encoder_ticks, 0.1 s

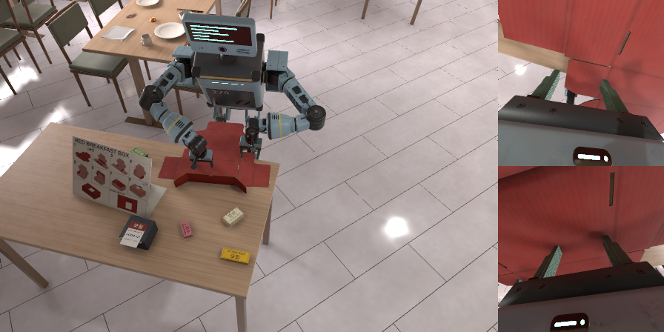R joints 129 17 -121 88 114 -69 -121, 478 -86 17, -25 -2 -97, 3 -100 1, 78. L joints 107 43 -96 126 75 -80 -94, 387 144 17, 1 -7 -100, 3 -100 7, 76. Torso joints 371. Base. Camera 1657 312 1410, -65 -9 -76, -13 99 0
3510,2237,668,3052,3348,1262,672,78,3269,2542,961,3482,2897,1137,973,76,371,0,0,2048

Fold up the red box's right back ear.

3498,2217,655,3034,3340,1259,683,80,3263,2540,958,3472,2892,1142,966,76,371,0,0,2048
